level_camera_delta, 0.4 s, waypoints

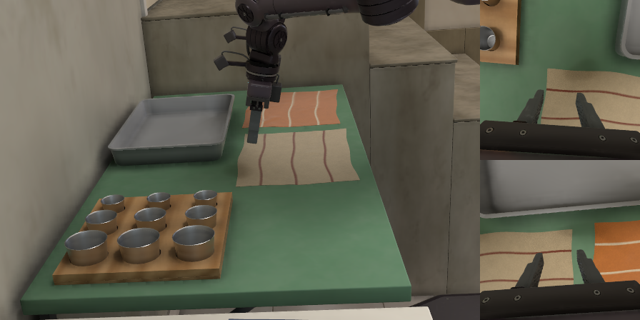R 8 449 1598, -20 98 0, 5 1 100, 52. L -8 447 1320, -20 98 1, 5 0 100, 50. Base. Camera 556, -3 36 93, 100 8 0

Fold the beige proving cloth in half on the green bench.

R497501496501500500500 L497502495501500500500 B500499500
